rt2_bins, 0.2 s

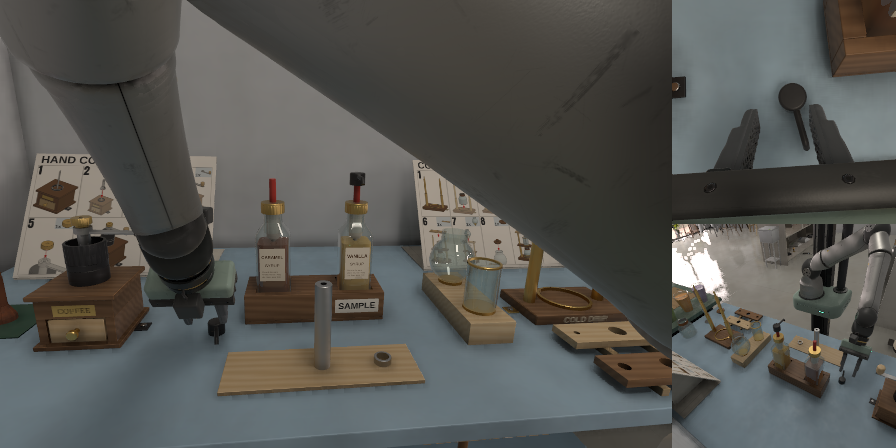R 498 386 47, 57 -1 -82, -2 -100 0, 42. Base. Camera -52 257 337, 96 -13 -25, -13 -99 3

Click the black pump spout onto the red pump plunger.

0 128 128 127 128 128 128 158 128 128 128
